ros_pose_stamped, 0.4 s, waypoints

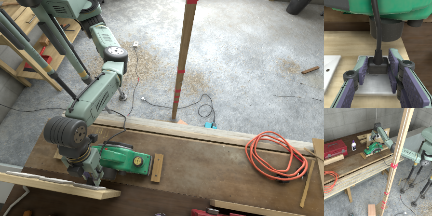R 460 -706 185, 0 -35 -94, 100 0 0, 33. Camera 707 -706 781, -7 45 -89, 99 15 0
pose: {position: {x: 0.4604, y: -0.7060, z: 0.1852}, orientation: {x: 0.695, y: 0.697, z: -0.124, w: 0.126}}
gripper: {position: 0.0325}

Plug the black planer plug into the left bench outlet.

pose: {position: {x: 0.4603, y: -0.7049, z: 0.1853}, orientation: {x: 0.698, y: 0.694, z: -0.126, w: 0.128}}
gripper: {position: 0.0184}
